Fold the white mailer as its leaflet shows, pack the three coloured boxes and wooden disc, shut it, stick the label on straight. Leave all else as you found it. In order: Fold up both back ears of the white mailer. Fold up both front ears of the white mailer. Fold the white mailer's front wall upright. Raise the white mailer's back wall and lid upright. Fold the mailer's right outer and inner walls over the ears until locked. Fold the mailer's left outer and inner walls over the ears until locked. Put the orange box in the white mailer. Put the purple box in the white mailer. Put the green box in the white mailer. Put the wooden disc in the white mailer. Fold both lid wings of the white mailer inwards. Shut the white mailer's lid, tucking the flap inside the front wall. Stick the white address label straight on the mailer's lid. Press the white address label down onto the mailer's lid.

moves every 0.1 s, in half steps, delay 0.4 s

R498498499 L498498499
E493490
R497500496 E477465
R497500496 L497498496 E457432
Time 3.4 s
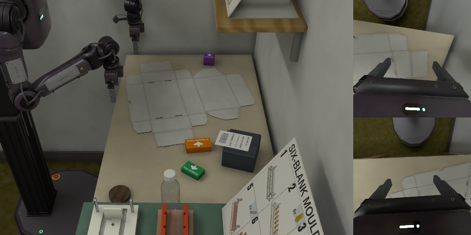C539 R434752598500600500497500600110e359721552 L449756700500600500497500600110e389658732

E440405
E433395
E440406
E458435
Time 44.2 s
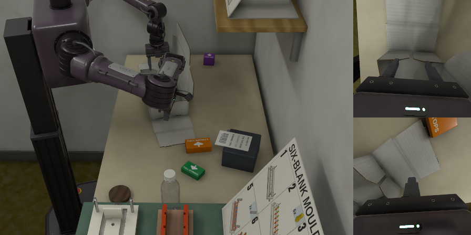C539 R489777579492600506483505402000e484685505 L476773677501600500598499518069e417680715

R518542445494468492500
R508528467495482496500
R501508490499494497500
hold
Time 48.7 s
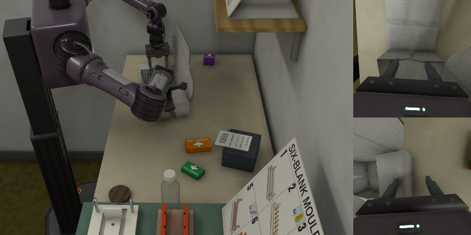C539 R492772601524587543525537411070e481689501 L476773677502600500598498518067e417681715

R500500506
hold
hold
R499500502498500499497
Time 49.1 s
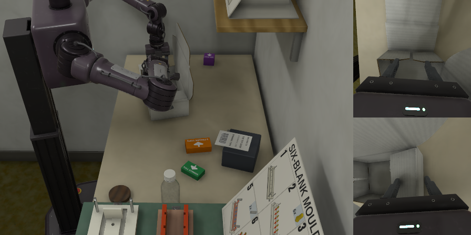C539 R490773612531588535526528407065e487692517 L476773677502600500598498518067e417681715

R499500502498500499497
R499500502500500500497
hold
R499502502
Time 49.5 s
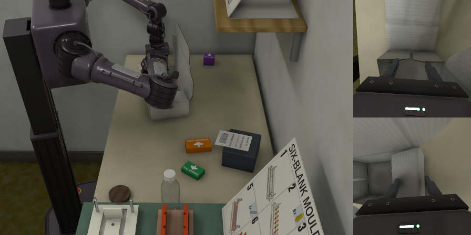C539 R490773612531588535526527407065e487692517 L476773677502600500598498518067e417681715

R499510504491502501486
R495520507478502501500
R497530508470504502485
R501542504467506503500
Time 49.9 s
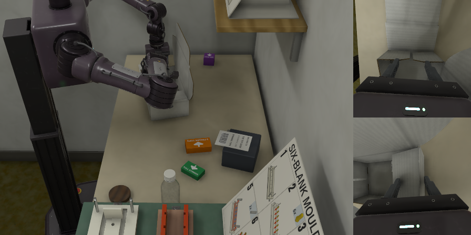C539 R490773612531588535526527407062e487692517 L476773677502600500598498518067e417681715

R499548508469504504490e503506592
R503548499469504504500e499496585
R505544493480504503496e499488555
R505544487495502502500e503486510
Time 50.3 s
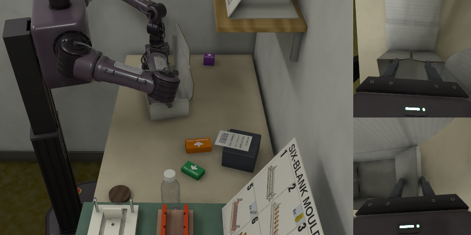C539 R490777611532593518523511403036e489693533 L476773677502600501598498518068e417681715

R504542489504500501500e503494491
R503532491
R502520494500500500475
R502516494
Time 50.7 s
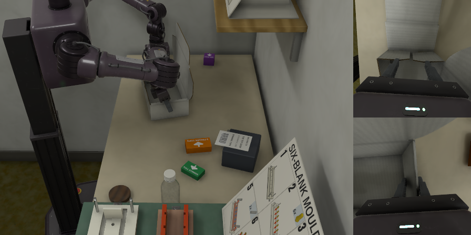C539 R491785609530595499520493402027e490691544 L476773677502600500598498518067e417681715

hold
R502516501
hold
hold
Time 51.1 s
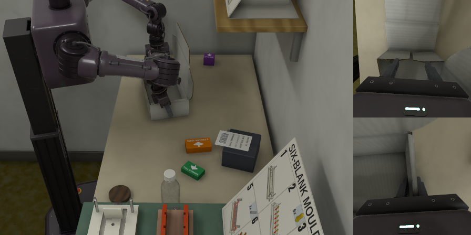C539 R491789608528596502520497402012e490691542 L476773677502600500598498518067e417681715

R503520499
R503530499
R503534499
R503536499
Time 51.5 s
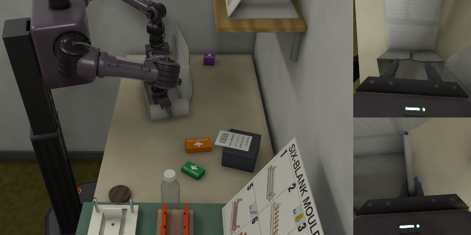C539 R491789608528596504521498402010e490691541 L476773677502600500598498518067e417681715

hold
hold
R503536499492502497507
hold
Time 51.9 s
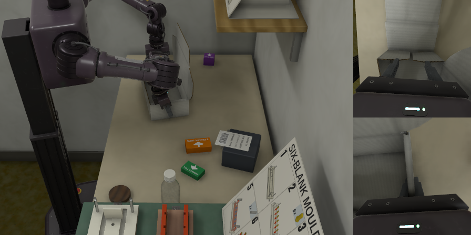C539 R491789608528596505521499402010e490691541 L476773677502600501598498518067e418681715

hold
hold
R503534499493500495507
R504528501494500494532
hold
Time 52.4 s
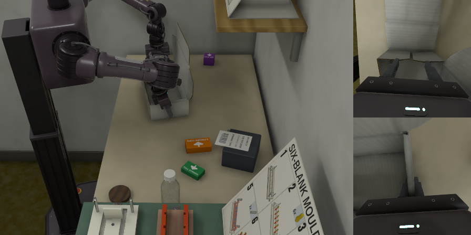C539 R491790608528596504521499402012e490691541 L476773677502600501598498518067e418681715

hold
R506524502
R506524502499502491500
hold
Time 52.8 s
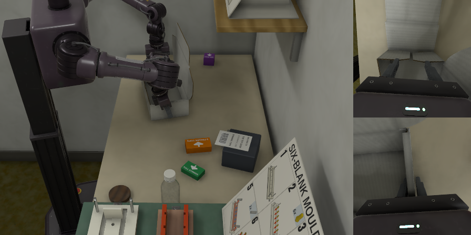C539 R490791607526597502521496402040e490692542 L476773677502600500598498518067e418681715

hold
R506516502499502491495 L490518503
R504508499 L490508503
R506500500 L490492503
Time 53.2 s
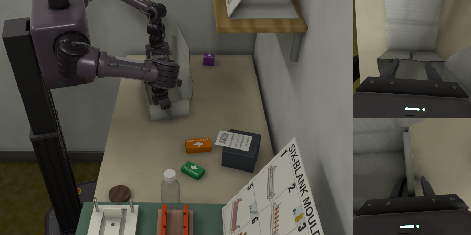C539 R490791607525597502521496402044e490692542 L476773677502600500598498518067e418681715

R504496499 L492478504499502502495
R500498500500502494500 L492476516500516500500
R497500497499502496495 L487486531502530501500
R498502493 L487494536502536501500
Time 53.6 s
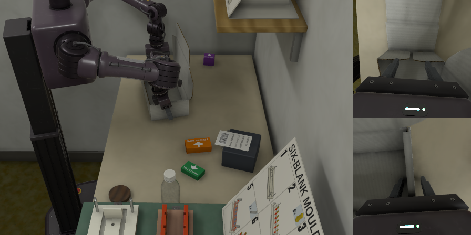C539 R491790608527596501521496402043e490691542 L475773677500600500598500518069e417681715

R504502489501500498495 L492500533500536500500
R507504486 L496506528500536500495
R510504484501500498495 L499512525502536501500e500496500
R511502481 L500518523502536501495e507494498
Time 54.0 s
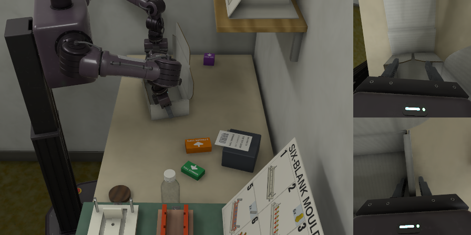C539 R491790607529596501520495402029e490691543 L473769685500600500600500496063e412679717

R511502481501500498495 L501520520500536500500e510500497
R509502480 L501520520502536501495
R512502479501500498495 L501520520502536501500
R512502479 L500522519500536500495
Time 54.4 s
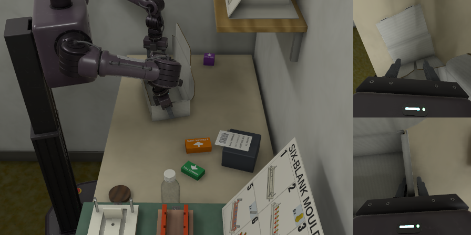C539 R493790604529596501520495402019e490690540 L473773691499600501595501468053e411678718

R513502477501500498495 L500522517500536500500
R513502477 L501522520502536501495
R515504476 L503520520502536501500
R514504478 L501520520500536500495
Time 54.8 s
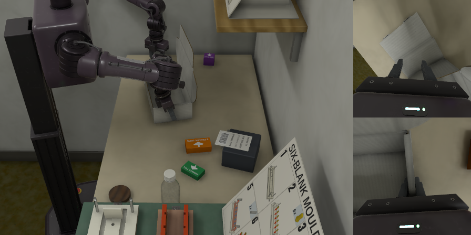C539 R495790601529596501520495402015e490690536 L474777695499600501584501446043e411678718

R513504477497500497497 L501522522500536500500
R510504478497500497497 L501522522502536501495
R510504478494500498497 L498520523502536501500
R509504482494500498497 L498520525500536500495
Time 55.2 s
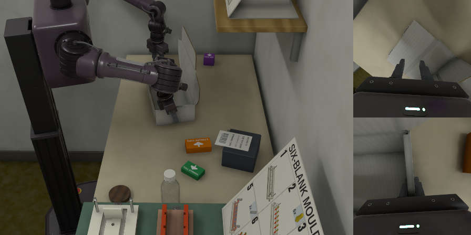C539 R498790597528596503520497402012e490689530 L474782700499600502564502423033e412679717

R508504484494502498497 L497520526500536500500
R505504487494502498497 L493520531502536501495
R501504490494500498497 L492520533502534501500
R500504494494500498497 L495512520500522500495
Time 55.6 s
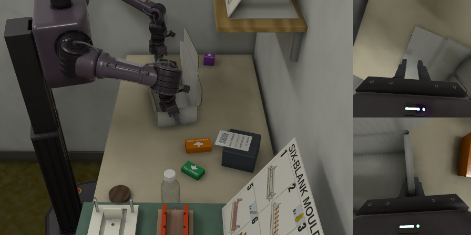C539 R500790594528596503521497402012e490688527 L474787706499600502540503408023e412680717

R500504494494500498497 L496502505
L498498499501500498496
L499498497
R500504494494502498497 L499498497500500500497
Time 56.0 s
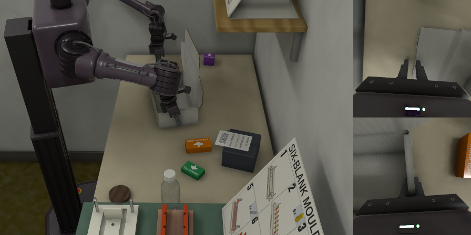C539 R500790594528596503521497402011e490688526 L473791712499600503521503402013e412681717

hold
L499498497500500500497
hold
hold
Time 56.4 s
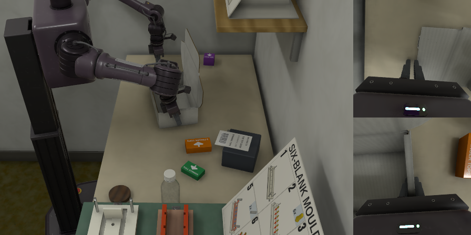C539 R500790594528596503520497402011e490688526 L473791712499600503521503402001e412681717

L501498496
hold
hold
hold
R501510498 L506498502
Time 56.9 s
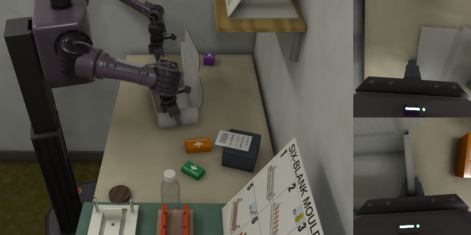C539 R500790594528596503520497402011e490688526 L474791712499600503521503402000e412681717

R499516502494504498500 L511500506500502500500
R499518502 L507510505
L504520499e517504493
L503518492
L505506487
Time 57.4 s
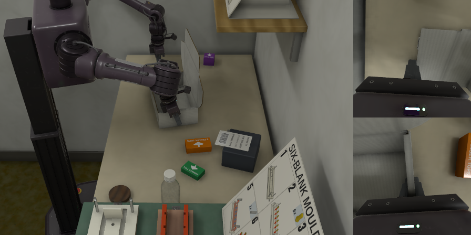C539 R500790594528596503520498402011e490688526 L475791712500600503520503402000e413681717

L501502485
L502500482
L503494480
L502486477
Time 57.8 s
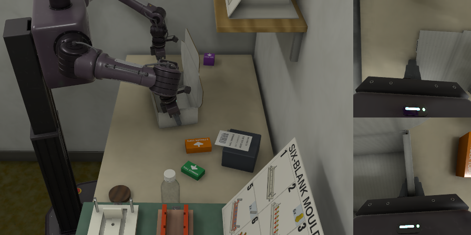C539 R500790594528596503520498402011e490688526 L476794712499600504520504402000e415682716

L502474475
L503466474
L505456468492502499500
L507450462488502498500
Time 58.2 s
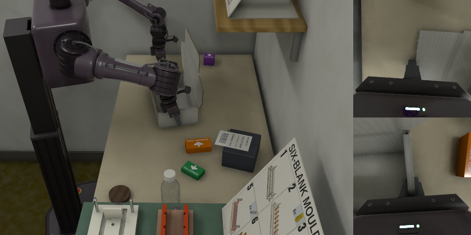C539 R500790594528596503520497402011e490688526 L476793711499600505521505402000e415681716

L508450454480502497500
L510456444474502495500
L514466433468502495500
L514480424464502493500
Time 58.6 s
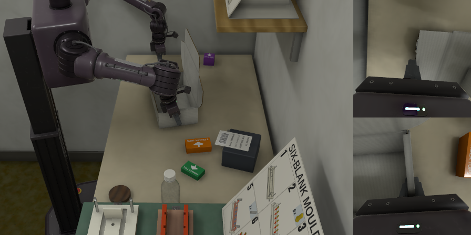C539 R500790594528596503520497402011e490688526 L476782708500600502521502402000e413678717

L515510429462502493500
L512542443464502493500
L505582468476500496500
L503584491489500496500e519528490
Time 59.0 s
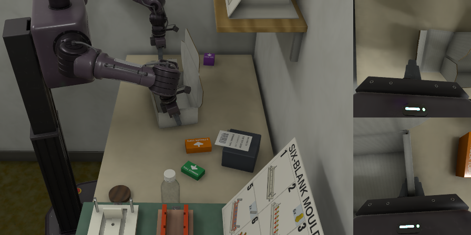C539 R500790594528596503520498402011e490688527 L478774697504598482520482404000e409677718

L497546497497500497500
L498498493500500494500
L500472487501498492500
L502460482499498491517
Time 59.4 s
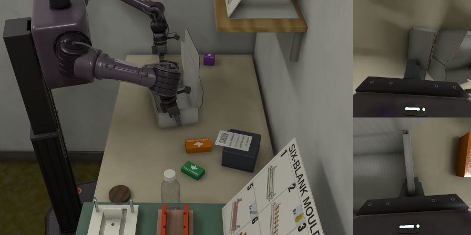C539 R500790594528596503519498402011e490688526 L480789689507593465518464409000e412683717

L502458477500498489500
L503456474501498485540
L504458472502498482540
L504462470502498482540
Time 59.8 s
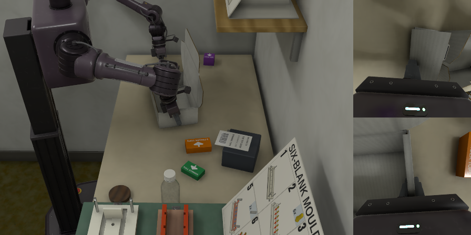C539 R500790594528596503520498402011e490688526 L480784688512593465518463409000e407681718

L507470469502496484540
L508478467502496484532
L509488463504498484500
L511494457503498486496
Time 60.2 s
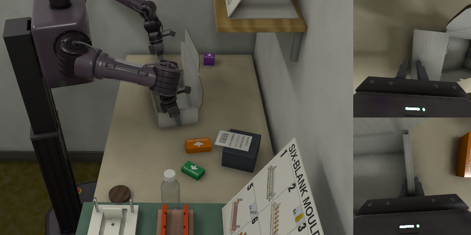C539 R500790594528596503520497402011e490688526 L482775682526591467515463408045e399679720

L513496445505498487495
L515498435507496487500
L513502435514496490500
L509506446519496494500e553510489
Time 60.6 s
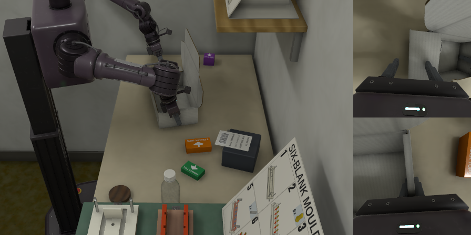C539 R500790594528596503519497402011e490688527 L484773673537588470513463408069e395679720

L505504468e539504491
L501502490e517500495
L500502500500500500500
hold
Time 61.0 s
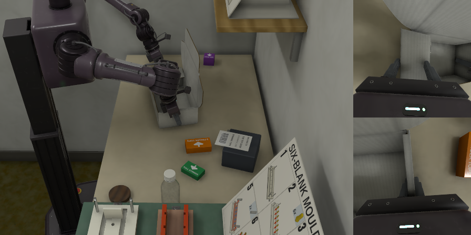C539 R500790594528596503519498402011e490688527 L486773661543588480513472405064e403682719

hold
hold
L498514499513498507483
L497528497524496515469
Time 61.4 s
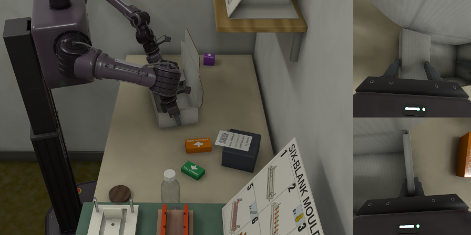C539 R500790594528596503519498402011e490688527 L486773660543588481513473405064e405681719

L499536497530494517500
L501540504531494515463
L501540515529496515500
L500538519525496513473
L499540515
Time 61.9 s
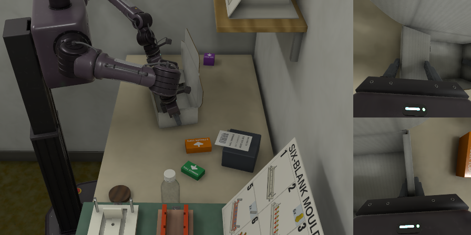C539 R500790594528596503519498402011e490688527 L486778660536593495518488402064e416683715

L498542510499500502500
L498538506
L498528506498500499474
L499518504
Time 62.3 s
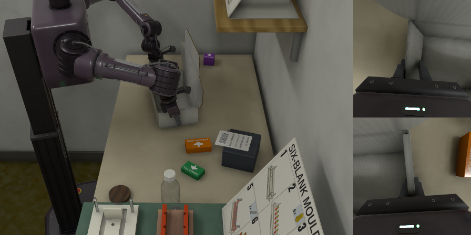C539 R500790594528596503520497402011e490688527 L486784664528595513521507402028e427686710

L499518497
L500518494
hold
hold
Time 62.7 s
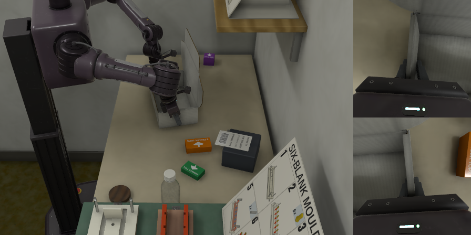C539 R500790594528596503519497402011e490688527 L485789666528596509520503402011e424687711

L499518496
L499526496508498501500
L499534496
L499536496
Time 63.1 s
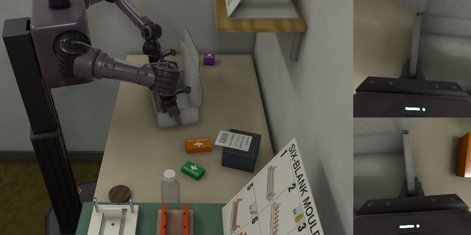C539 R500790594528596503519497402011e490688527 L486789666528596507520502402010e424687711

hold
L499536496
hold
L499536496508498501507
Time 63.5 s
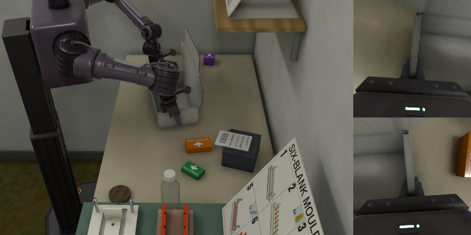C539 R500790594528596503519497402011e490688527 L486789666528596507520502402010e424687711

hold
L499538496
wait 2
L502530494505500498507
R500516500495502496521 L502528494505500498532
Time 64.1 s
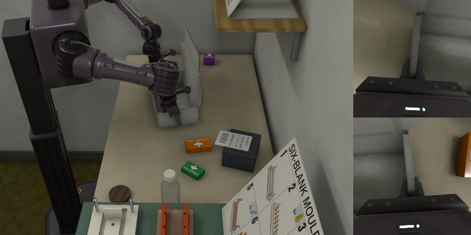C539 R500790594528596503519497402011e490688527 L485790666527596508520502402012e424687711

hold
hold
hold
hold
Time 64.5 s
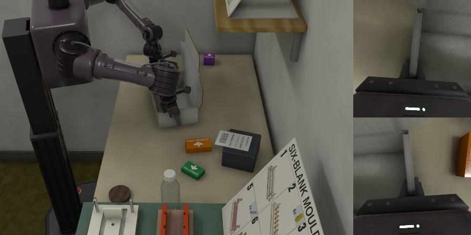C539 R500790594528596503519498402011e490688527 L485791666525596508520503402026e425688710

R499512502498502495500
hold
R501512503
hold
